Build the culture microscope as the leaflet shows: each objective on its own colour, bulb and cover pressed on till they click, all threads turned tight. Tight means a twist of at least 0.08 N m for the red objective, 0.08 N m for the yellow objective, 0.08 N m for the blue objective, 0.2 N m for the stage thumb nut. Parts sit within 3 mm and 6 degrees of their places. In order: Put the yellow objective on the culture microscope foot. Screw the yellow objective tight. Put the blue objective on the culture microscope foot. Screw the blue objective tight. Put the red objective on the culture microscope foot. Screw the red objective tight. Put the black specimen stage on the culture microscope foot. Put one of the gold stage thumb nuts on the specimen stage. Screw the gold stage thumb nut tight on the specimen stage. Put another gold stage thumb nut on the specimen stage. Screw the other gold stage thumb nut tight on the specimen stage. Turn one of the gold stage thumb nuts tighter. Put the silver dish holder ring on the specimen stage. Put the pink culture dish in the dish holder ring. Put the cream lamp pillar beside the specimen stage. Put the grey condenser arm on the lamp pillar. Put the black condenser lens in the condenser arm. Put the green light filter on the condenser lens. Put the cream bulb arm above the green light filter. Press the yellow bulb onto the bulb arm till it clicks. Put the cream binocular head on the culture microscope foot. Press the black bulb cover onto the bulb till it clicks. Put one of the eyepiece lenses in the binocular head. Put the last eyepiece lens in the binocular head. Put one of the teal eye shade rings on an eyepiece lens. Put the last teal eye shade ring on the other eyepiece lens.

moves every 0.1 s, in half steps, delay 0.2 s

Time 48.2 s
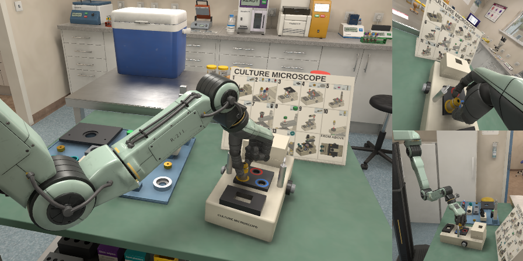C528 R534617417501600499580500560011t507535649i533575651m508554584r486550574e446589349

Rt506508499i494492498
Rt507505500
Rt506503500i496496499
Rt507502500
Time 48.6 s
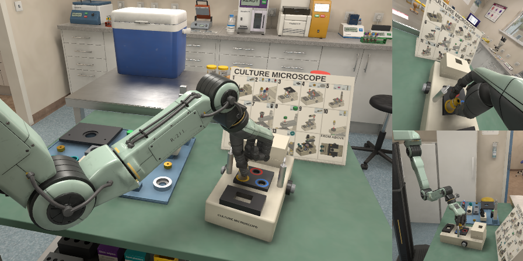C528 R534617417501600499580500560000t505544648i535567650m508554584r486550574e446589349

Rt507502499i495497498
Rt508502499i494497498
Rt509503499i493496498
Rt510504499i494495498
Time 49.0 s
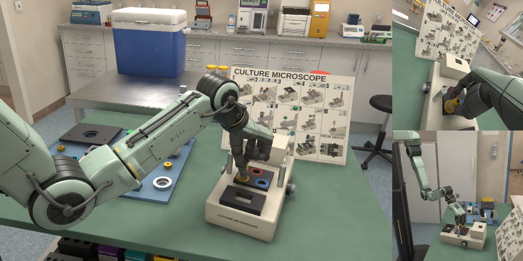C528 R534617417501600499580500560001t508541649i533569650m508554584r486550574e446589349

Rt510505498i495494498
Rt509507498i496494498
Rt504499500i497501500
Rt502497500i499504500
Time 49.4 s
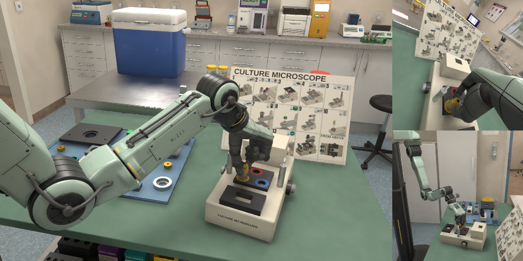C528 R534617417501600499580500560008t515536649i524573651m508554584r486550574e446589349

Rt501496500i500505500
Rt497497499i504503499
Rt490501500i509499500
Rt485506500i513495500
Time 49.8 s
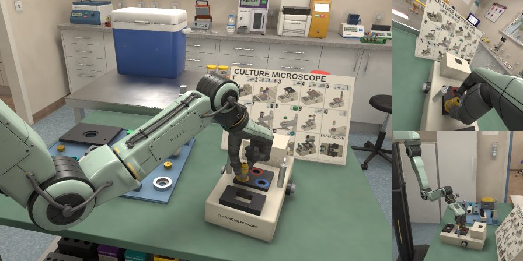C528 R534617417501600499580500560014t519533649i521577651m508554584r486550574e446589349

Rt486508500i512492500
Rt494508499i507492499
R500500500t501508500i500492499
Rt506509500i495492499
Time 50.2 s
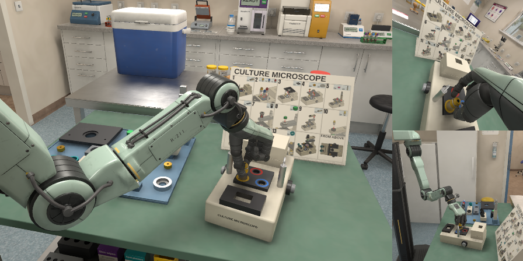C528 R534617417501600499580500560008t504536649i535573650m508554584r486550574e446589349

Rt507508500i495492499
Rt506503500i496495499
hold
Rt506503500i497496498
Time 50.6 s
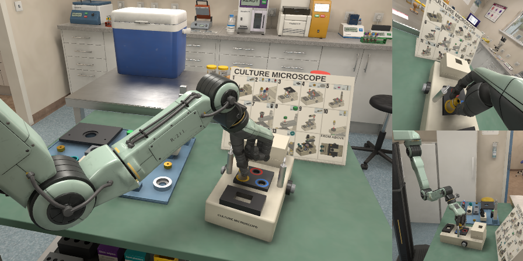C528 R534617417501600499580500560000t505544649i535567651m508554584r486550574e446589349

hold
Rt506503500i497496498
Rt506503499
Rt506503499i497495498
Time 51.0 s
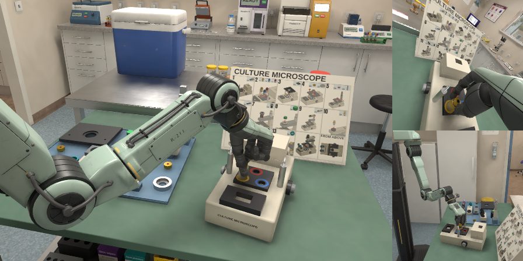C528 R534617417501600500580500560000t507543649i534568651m508554584r486550574e446589349

hold
hold
Rt502504499i499496498
Rt499499500i502501499
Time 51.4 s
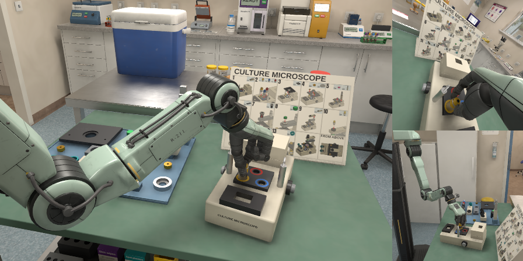C528 R534617417501600499580500560002t508540649i532570651m508554584r486550574e446589349

Rt497496500i503503500
Rt499495500i501504500
Rt504494500i496505500
Rt510495500i491505500
